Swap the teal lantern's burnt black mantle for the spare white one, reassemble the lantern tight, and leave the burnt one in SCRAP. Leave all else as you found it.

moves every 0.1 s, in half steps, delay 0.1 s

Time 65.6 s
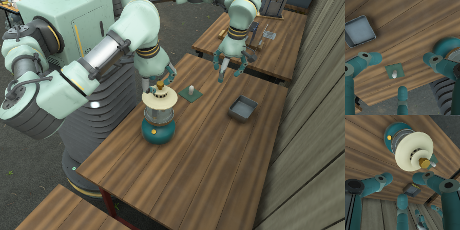C547 R495608390512595529543469585038t500473647i523513647m477513647e438582332 L556623423500600500454500411073t500544646i539478646m461478647e527572487

R509476582473516519500e574424576
R506478573474516517500
R503480566475514514500
R502482558477514512500
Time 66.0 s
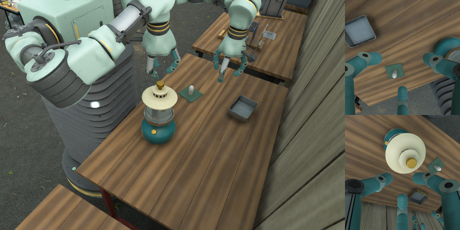C547 R496605401504599515552485584038t500473647i523513647m477513647e449571343 L556623423500600500454500411073t500544646i539478646m461478647e527572487

R499486550480514508500
R497488542481512506500
R496490534484510504500
R497492525486508503500e516472535
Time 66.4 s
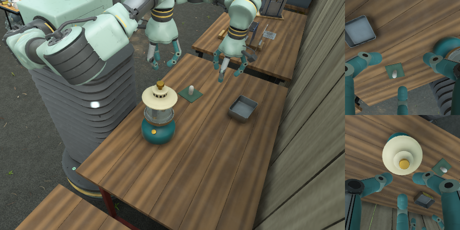C547 R496604407501600504558496582038t500473647i523513647m477513647e454564352 L556623424500600500454500411073t500544646i539478646m461478647e527572487

R496494517e510478526
R496496510494504502500
hold
hold
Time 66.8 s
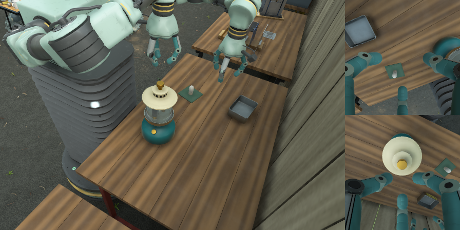C547 R496603409500600500560500580038t500473647i523513647m477513647e455562355 L556623424500600500454500411073t500544646i539478646m461478647e527572487

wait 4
R497498499
hold
hold
R497516499
R497536499
R497556499499500498500
